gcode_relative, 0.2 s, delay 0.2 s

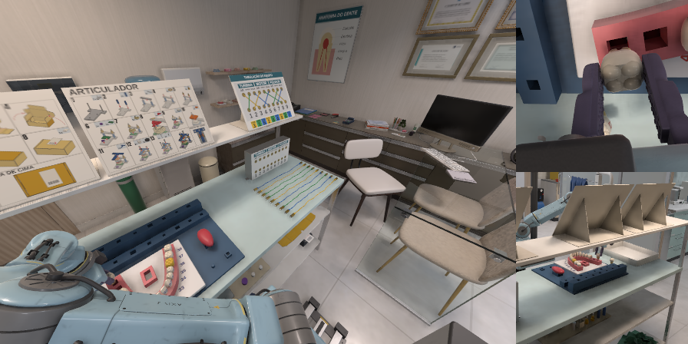R 556 299 99, 4 -21 -98, -99 -17 -1, 28. Base. Camera 5 124 697, 61 -57 -56, -68 -73 0

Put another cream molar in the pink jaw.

G91 G1 X1.4 Y-1.3 Z-2.1 A0.9 B0.2 C-0.3 S0.5
